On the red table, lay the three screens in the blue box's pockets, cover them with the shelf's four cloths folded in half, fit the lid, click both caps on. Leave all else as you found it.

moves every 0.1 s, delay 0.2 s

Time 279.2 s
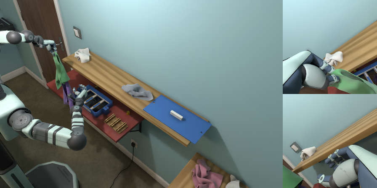C543 R399747524439502579579500561029t513519604i517561605m503561605r489562602e427728407 L367699550517598503457511411000t512469605i518459605m503462605r489461602e283660529

R489505509500505500500 L494508503500487500500e507497486
R489505509501505500500m500499500 L494508504500487500500e508498488
R488505508501504500500 L494508504500487500500e510499491
R488505508500504500500 L494508503500488500500e510499491
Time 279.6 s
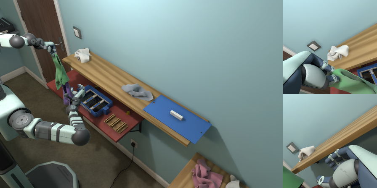C543 R396749528444502583583500556032t512517604i518562605m503562605r489562602e429730415 L365703552517598506475510404000t512468605i518459605m503462605r489461602e285659523

R489505509500504500500 L493508503500488500500e510499491
R489505509500504499500 L494507503500488500500e511500490
R489505508500504499500 L494507504500487500500e512500491
R489505508501504500500 L494508504500487500500e512501490
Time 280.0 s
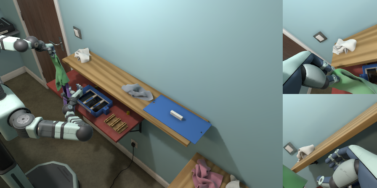C543 R391752532449501586586500551031t512517604i518562605m503561605r489562602e431735425 L363706553515598509493510401000t513468605i518458605m503462605r489461602e289658519

R489505509501505500500 L494508503500487500500e512501490
R488505509500505500500 L494508503500488500500e513501490
R488505509500504500500 L494508503500488500500e513502490
R488505509501504500500 L494508503500487500500e513503490
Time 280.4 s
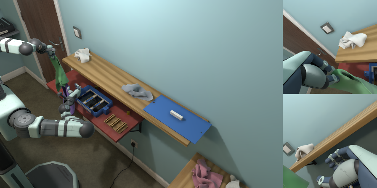C543 R387754536455501589589500545031t512517604i518562605m503561605r489562602e430743436 L361710555513598512512511401000t512468605i518458605m503462605r489461602e294658514

R489505508501504500500 L494507503500488500500e514503490
R489505508500504500500e486528519 L495508503500488500500e514503489
R489505508500504500500e485529516 L495507503500488499500e513503489
R490504507500504500500e485526514 L495506503500489499500e512504491
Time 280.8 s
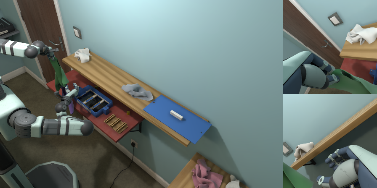C543 R383757540461500592592500539031t512517604i518562605m503561605r489562602e426752446 L359713556511598514530511405000t512468605i518458605m503462605r489461602e300659510

R492503505500503500500e487520510 L495504502500492500500e510503493
R494502503500502500500e490515505 L496503502500495500500e508503495
R496501502e493511501 L497502501500497500500
Re496507499 L498501500500498500500
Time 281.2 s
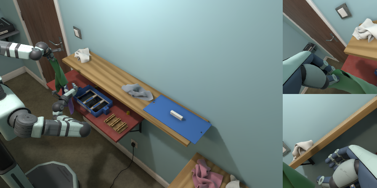C543 R380759543465501594594500535031t512517604i518562605m503561605r489562602e420764451 L358716558509598516543510410000t512468605i518458605m503463605r489461602e304660505

hold
R498499499501500500500
hold
hold
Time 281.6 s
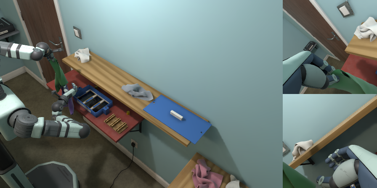C543 R380759543466501594594500534031t512517604i518562605m503561605r489562602e418767452 L358716558509598516546510412000t512468605i518458605m503463605r489461602e306661504

hold
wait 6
R496499500500501500500e495507500
R494498499500502500500e489515502
R489497498500504500500e478527507
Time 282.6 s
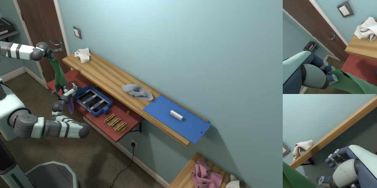C543 R380759543466500594594500534031t512517604i518562605m503561605r489562602e418767452 L358716558509598516546510412000t512468605i518458605m503463605r489461602e306661504

R484495497500505500500e463541508
R482494497500506500500e447550503
R483495497500507499500e439548500
R484495498501507499500e443535501 L498499499
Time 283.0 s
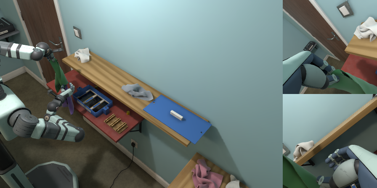C543 R375758542472500596596500528031t512517604i518562605m503561605r489562602e408779454 L358717558509598516546510412000t512468605i518458605m503463605r489461602e306661505

R486496500501505500500e452522503
R488497504500503500500e466512505
R489497507e476506507
R490497508e483503506
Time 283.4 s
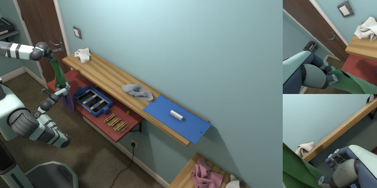C543 R369757542480500598598500520031t512517604i517562605m503561605r489562602e383795454 L357716558509598516546510412000t512468605i518458605m503463605r489461602e306661504

R491498508e486502505
R495499507e491501503
R500500506e496501500
R503501506e500500498
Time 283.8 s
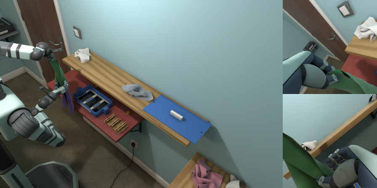C543 R366756546481501598598500519031t512517604i517562605m503561605r489562602e374797457 L358716558509598516546510412000t512468605i518458605m503463605r489461602e306661505

R505501505e501500497
R506502504e501500496
R505503504e501501496
R504504503e501501496
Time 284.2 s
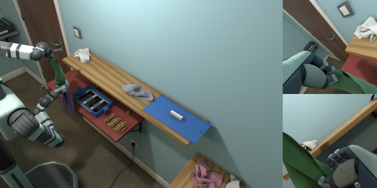C543 R368756549481501598598500519031t512517604i517562605m503561605r489562602e373798456 L357716558509598516546510412000t512468605i518458605m503463605r489461602e306661504

R504504503e501501495
R503505502
R503505501
R502503501
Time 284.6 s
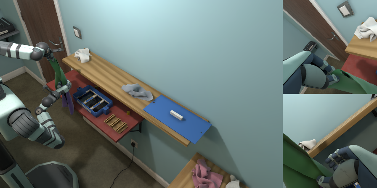C543 R370758551480501598598500520031t512517604i517562605m503561605r489562602e373799454 L357716558509598516546510412000t512468605i518458605m503463605r489461602e306661505

hold
R500500500
hold
hold
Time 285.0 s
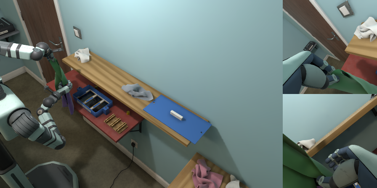C543 R371760551480501598598500520031t512517604i517562605m503561605r489562602e375798453 L358716558509598516546510412000t512468605i518458605m503463605r489461602e306661505

hold
hold
hold
hold
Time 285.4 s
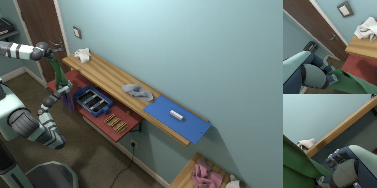C543 R371760551481501598598500519031t512517604i517562605m503561605r489562602e375798453 L357716558509598516546510412000t512468605i518458605m503463605r489461602e306661505

hold
hold
hold
hold
